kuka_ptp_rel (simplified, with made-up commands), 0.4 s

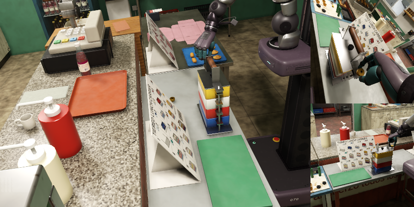R joints 22 9 21 125 51 29 -87, 441 74 252, 0 0 -100, 74 67 0, 9, tips 5 27 125, 23 59 125, 6 45 69, -10 42 62, -21 41 56. Torso joints 757. Base. Camera 688 1254 872, 1 -83 -56, -99 7 -13

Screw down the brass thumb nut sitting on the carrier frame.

GRIP(0.0)
SET_thumb({thumb_x 0.1, thumb_y -13.5, thumb_z 2.0})
SET_index({index_x -3.7, index_y 13.2, index_z 4.2})
